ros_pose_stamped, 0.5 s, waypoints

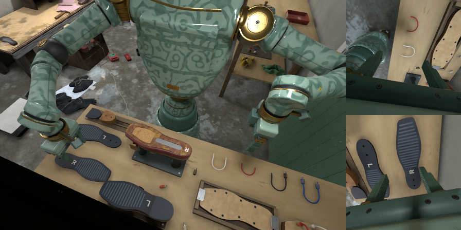R 551 -230 920, 0 1 -100, 100 6 0, 68. L 336 339 1006, 0 0 -100, 100 -2 0, 88. Base. Camera 686 163 1498, -56 -16 -81, -32 95 3
right_pose: {position: {x: 0.5508, y: -0.2297, z: 0.9201}, orientation: {x: -0.687, y: -0.727, z: -0.002, w: 0.003}}
right_gripper: {position: 0.0680}
left_pose: {position: {x: 0.3357, y: 0.3390, z: 1.0064}, orientation: {x: 0.713, y: 0.701, z: 0.000, w: 0.001}}
left_gripper: {position: 0.0877}
base: {forward: 0.0000, left: 0.0000, turn_left: 0.000}

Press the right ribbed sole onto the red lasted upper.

right_pose: {position: {x: 0.5722, y: -0.2710, z: 0.8648}, orientation: {x: -0.681, y: -0.733, z: -0.007, w: 0.000}}
left_pose: {position: {x: 0.3356, y: 0.3392, z: 1.0063}, orientation: {x: 0.713, y: 0.701, z: 0.000, w: 0.001}}
base: {forward: 0.0001, left: 0.0001, turn_left: 0.000}
